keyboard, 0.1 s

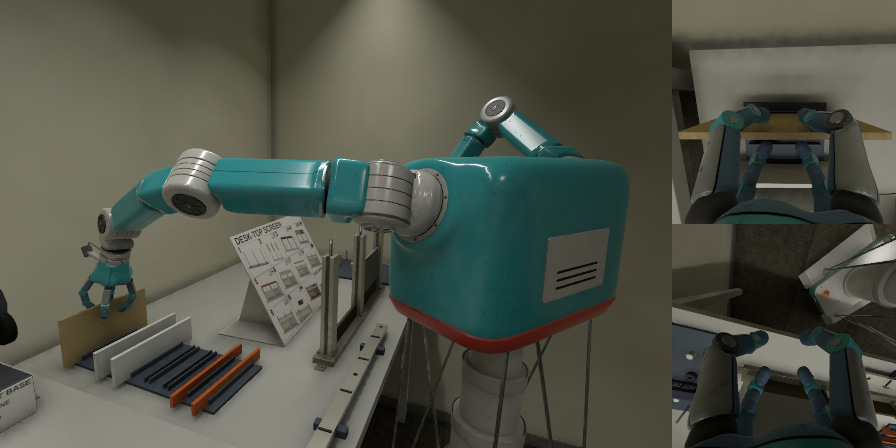R 313 329 1103, 0 100 0, -76 0 -65, 49, tips 0 -31 123, 32 0 123, 0 31 123, -31 0 123. L -523 368 790, -28 95 10, -36 -21 91, 44, tips 0 29 123, 29 0 123, 0 -28 123, -28 0 123. Base. Camera 477, 1 19 98, 100 -3 0

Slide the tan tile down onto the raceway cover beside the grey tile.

R> x1 L> x1
